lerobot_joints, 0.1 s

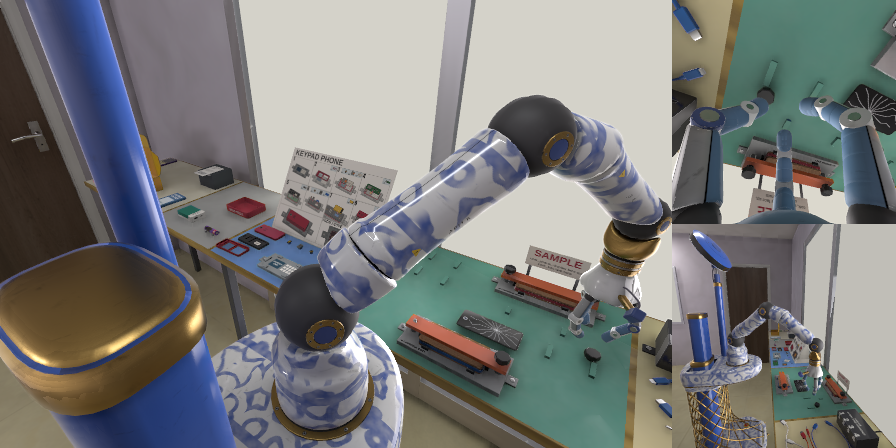R joints 41 47 5 79 -4 54 -117, 492 -343 92, -1 0 -100, 16 99 0, 38, tips 0 -27 146, 23 13 147, -23 14 147. Torso joints 545. Base. Camera -211 -231 623, 71 51 -48, 57 -82 -3
{"j1.pos": 41.4, "j2.pos": 47.3, "j3.pos": 4.7, "j4.pos": 79.2, "j5.pos": -4.4, "j6.pos": 54.2, "j7.pos": -116.6, "grip.pos": 27, "thumb_x.pos": 0.0, "thumb_y.pos": -27.1, "thumb_z.pos": 146.3, "index_x.pos": 23.5, "index_y.pos": 13.4, "index_z.pos": 146.5, "middle_x.pos": -23.2, "middle_y.pos": 14.0, "middle_z.pos": 146.9, "t1.pos": 544.6, "forward.pos": 0.0, "left.pos": 0.0, "turn_left.pos": 0.0}

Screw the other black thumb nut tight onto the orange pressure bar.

{"j1.pos": 42.2, "j2.pos": 51.6, "j3.pos": 6.1, "j4.pos": 72.2, "j5.pos": -5.8, "j6.pos": 56.6, "j7.pos": -122.2, "grip.pos": 27, "thumb_x.pos": 0.0, "thumb_y.pos": -27.0, "thumb_z.pos": 146.3, "index_x.pos": 23.3, "index_y.pos": 13.5, "index_z.pos": 146.6, "middle_x.pos": -23.1, "middle_y.pos": 13.9, "middle_z.pos": 146.9, "t1.pos": 544.6, "forward.pos": 0.0, "left.pos": 0.0, "turn_left.pos": 0.0}
